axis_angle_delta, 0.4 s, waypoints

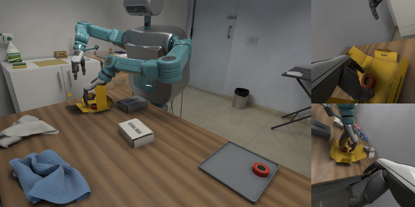R 459 -205 112, 0 0 -100, 82 57 0, 56, tips 15 -2 124, 15 95 126, 7 44 74. L 514 22 28, 0 -1 -100, -81 58 0, 36, tips 15 -12 124, 15 -82 126, 6 -43 74. Base. Camera 948 803 408, -69 -60 -40, -67 74 3

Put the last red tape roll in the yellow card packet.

right position: 0.0 0.0 0.0; gripper: 5.7; thumb: 0.0 0.1 0.0; index: 0.0 0.0 0.0; middle: 0.0 0.0 0.0
left position: -0.2 1.0 11.1; gripper: 3.9; thumb: 0.0 0.2 0.0; index: 0.0 -0.2 0.0; middle: 0.0 0.0 0.0
base: 0.0 0.0 0.0
